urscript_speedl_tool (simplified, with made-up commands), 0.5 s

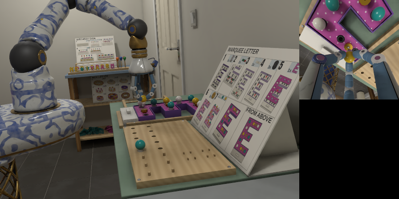R -42 226 1104, 1 100 0, 37 0 -93, 18, tips 0 -16 146, 15 9 145, -16 9 145. Base. Camera 304, -2 21 98, 100 7 0

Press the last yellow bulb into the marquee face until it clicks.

speedl(in_tool([0.012, -0.056, 0.032, -0.01, 0.00, 0.24]), a=5)
rq_move(248)
set_thumb([0.000, 0.000, 0.000])
set_index([0.000, 0.000, 0.000])
set_middle([0.000, 0.000, 0.000])
set_base([0.000, 0.000, 0.000])
